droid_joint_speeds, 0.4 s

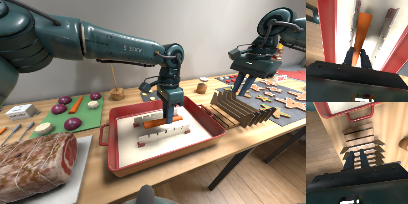R joints 126 60 -105 90 -72 106 -74, 449 -356 150, 1 1 -100, 97 26 1, 18. L joints 123 -1 -111 81 -44 79 -7, 393 -75 77, -14 -3 -99, 96 23 -15, 22. Torso joints 253. Base. Head -3 34. Camera 118 -5 339, 82 -4 -56, -5 -100 0

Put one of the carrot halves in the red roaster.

[0.00, 0.00, 0.00, 0.00, 0.00, 0.00, 0.00, 0.84, -0.03, -0.02, -0.01, 0.01, -0.02, -0.03, 0.01, 0.84, 0.000, 0.000, 0.000, 0.000, 0.00, 0.00]
